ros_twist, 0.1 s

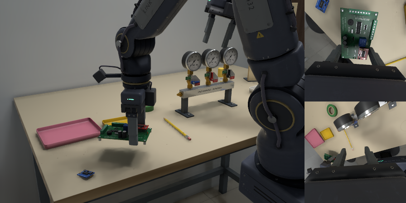R 423 102 258, 8 26 -96, -29 -92 -27, 51. L 306 409 70, 1 0 -100, 82 -57 0, 74. Camera -314 653 388, 86 -39 -34, -42 -91 -1

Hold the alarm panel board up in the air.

right_twist: {linear: {x: -0.040, y: 0.112, z: -0.069}, angular: {x: 0.72, y: -0.39, z: -0.78}}
right_gripper: {position: 0.036}
left_twist: {linear: {x: -0.003, y: -0.010, z: 0.044}, angular: {x: -0.01, y: 0.00, z: -1.22}}
left_gripper: {position: 0.065}
